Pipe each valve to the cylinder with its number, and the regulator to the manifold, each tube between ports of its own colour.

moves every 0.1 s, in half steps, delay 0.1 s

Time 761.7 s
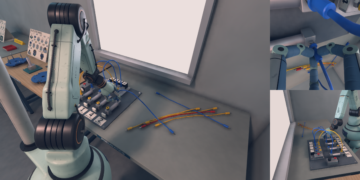C537 R469654433551585515577447536009t500489627i512507630m488503631e442524385

Rt500496500i503502500m497502500
hold
Ri501501500m499501500
R504484501500502506500t500501505i498499502m504501501
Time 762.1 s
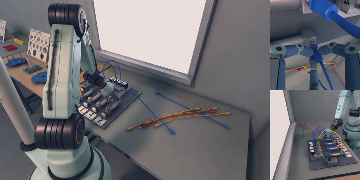C537 R469655434551585515577447536015t500486627i515509630m485505631e442524385

R510454501502502516500t500501505i498499502
R511450500502502521500i498498502m500503501
R507472498499500524500t500499500i500499500m501501500
R504494501498500520500t500503497i497498497m504498497
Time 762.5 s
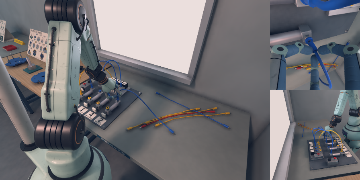C537 R470648434543589515582454535013t500485633i513508632m488506632e445519378

R503500503t500504498i496498497m506497497
Ri496498497m505497497
Rt500502502i498499502m501499502
R497502500t500503502m501499503
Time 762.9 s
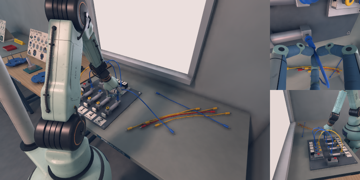C537 R470647434535593515586462535006t500488631i510506630m491505630e447517375

R494504503i498499502m502499502
R494508503t500504501i497498501m504498501
R497514503t500504500i496497500m505497499
R499518501t500501499i499498499m502498498
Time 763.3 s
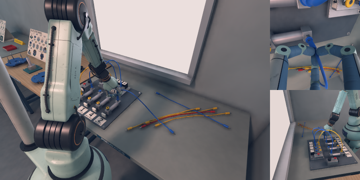C537 R469647434535593515585462535004t500491633i509507633m492505633e447518376

R501520501t500504497i494495496m508495494
R501524501t500507495i490492492m512492490
R503524503t500508495i488491492m514491490
R503526503t500508496i489491493m513491491
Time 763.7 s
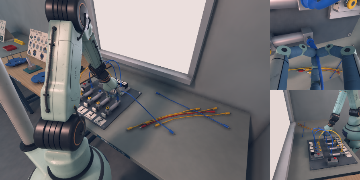C537 R469649434535592515585462535002t500493630i508507630m492506631e447518377

R503530503
R504526504
hold
hold
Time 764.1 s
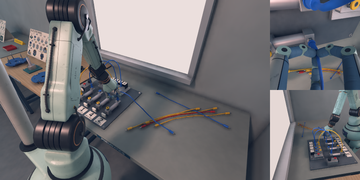C537 R468650434535592515585462535002t500493629i508508629m493506630e447519378

hold
R503510503t500506498i490491495m511491493
R497496500t500499500i497495498m504496497
R486486495503496500500t500489503i507501502m493502501
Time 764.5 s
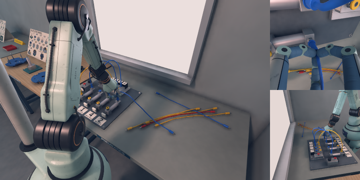C537 R468650434535593515586462535002t500493630i508507630m493506631e447519378

R474478489506490500500t500485502i511505502m488506501
R466462490508488500500t500486502i512505502m488507501
R467450491513484498500t500493500i507504501
R476450497514478497500t500498500m497502500
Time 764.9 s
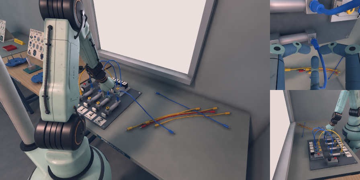C537 R464645432534592520583461539025t500479632i517510632m483510632e445515371

R487456502514472494500
R492454503517468494500
R499452501517466494500i499500500
R520452491515468492500
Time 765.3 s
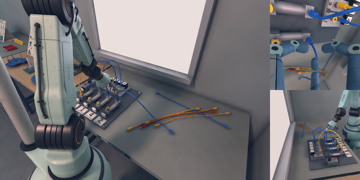C537 R460634433531587538573452550031t500477632i520512632m480512632e444508358

R542456479513470493500
R568470465503470491500
R591486456493470487500
R596502453485470486500
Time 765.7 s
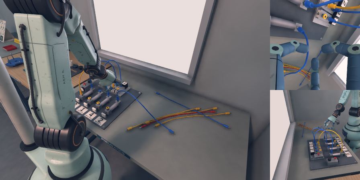C537 R468624429525582551556444561030t500477632i520512632m480512632e446504344

R596516450481470488500
R595526449481470491500
R589534449483468495500
R581540452483468498500
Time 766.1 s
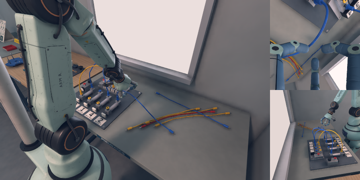C537 R489626418520586547535449579030t500477632i520512632m480512632e450504342

R575540455480468498500
R564538461477470498500
R554534466476472499500
R547530470476474499500
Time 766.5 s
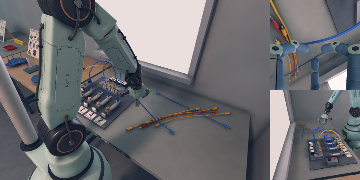C537 R506635408510592538513461591030t500477632i520512632m480512632e461508348

R544528473474474498500
R542528473473474497500
R539526476472474495500
R536522479470474494500
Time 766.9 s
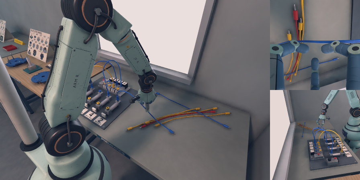C537 R515641401505598522494479597030t500477632i520512632m480512632e470512354

R533522479470474494500
R531522482471476492500
R531520482473478491500
R529520481473476491500
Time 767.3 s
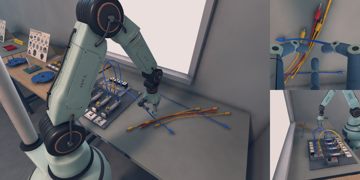C537 R523646396507600501474501597030t500477632i520512632m480512632e476517360

R528520482471476490500
R526520484471478490500
R525518485471478490500
R525518485473478488500
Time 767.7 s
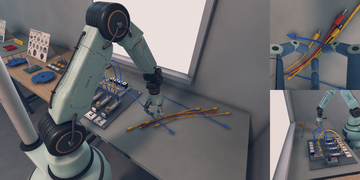C537 R529651392515597482459523588030t500477632i520512632m480512632e480522366

R524518487474480489500
R521516487477482489500
R521516487480484489500
R525518482481488491500
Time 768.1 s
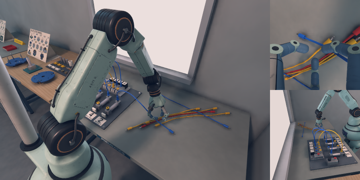C537 R535654388526591467448542575030t500477632i520512632m480512632e482528372

R532522478484492493500
R537526475490500496500
R537526475497508497500
R524516484
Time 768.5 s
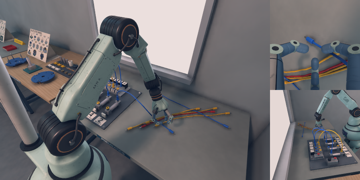C537 R542659383533585459447553566030t500477632i520512632m480512632e487534375

R508504494
hold
hold
R496500502501490501500
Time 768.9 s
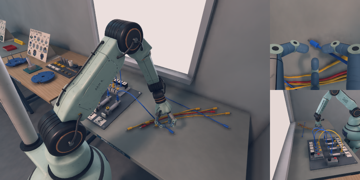C537 R545661381532585458449553568030t500477632i520512632m480512632e490535375

R493502502504478504500
R492500503506472505500
R492498500504472507500
R492498500503472506500
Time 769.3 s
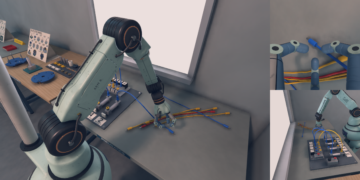C537 R544661382535587465439550561030t500477632i520512632m480512632e488533373

R496502499504474504500
R517516485503484503500
R536530473
R533538476
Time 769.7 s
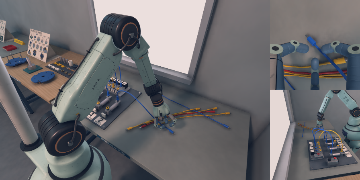C537 R545662381538589473427546551030t500477632i520512632m480512632e488531370

R518534490t500505500i496497500m504498500
R506520497
R500510500t500504500i496497500m504498500
R500506500t500503500i496497500m504497500
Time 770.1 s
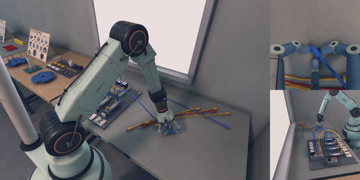C537 R549669377538589473427546550024t500481632i517510632m482510632e494536371

R500504500t500503500i496498500m504497500
Rt500498500i496498500m504498500
Ri496498500m501500500
Rt500499500i499500499m501500499
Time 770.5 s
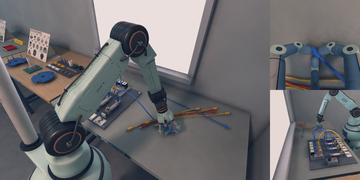C537 R549670377538589473427546551016t500483632i513507633m486508633e494536371

Rt500504499i496498497m505497497
R500498500t500506498i495498496m506497496
R500494500m506496496
R500484500i495498497m507497496
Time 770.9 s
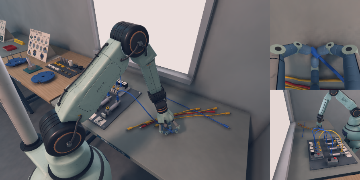C537 R549670377538589473427546551014t500484631i512506632m486507632e494536371

R500474500t500502499i494498496
R500464500i493498496m508497495
R500458500t500502499i492498495m508497495
R499472499i491497495m509497494
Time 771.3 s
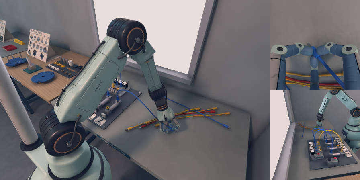C537 R549664377538589474427546551011t500487630i512505631m487506632e491533369

Rt500502499i490497494m510497494
Rt500501500i491498495m509497495
Rt500500501i493499496m507499496
R496496504501502499500
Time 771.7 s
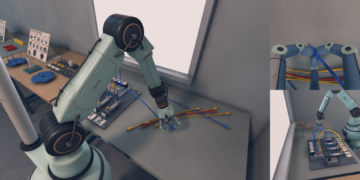C537 R549661377538589473427546551010t500487630i512505631m487505632e490530368

R477468525507510493500i492500496m508499496
R455440548512520487500
R444428557516524483500
R444430557516524483500t500501500i491499495m509498495
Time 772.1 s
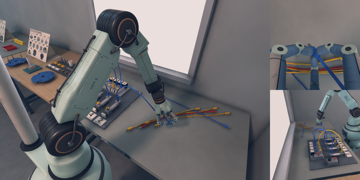C537 R544654383541588475434547558010t500487630i512505632m487506632e483526368

R445428558519524482500t500502499i490498494m510497493
R445428558521522484500i489498493m511497492
R445428555525522485500
R447430554526522486500m511497493
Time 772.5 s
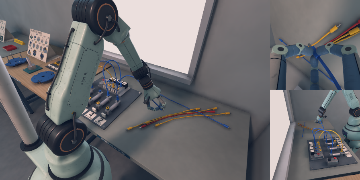C537 R532638396549585480452545575010t500487630i511505631m487506632e469517365

R447432554526522486500
R449434554528522488500
R451434552528522491500i488498493
R452434551529520492500m512498493
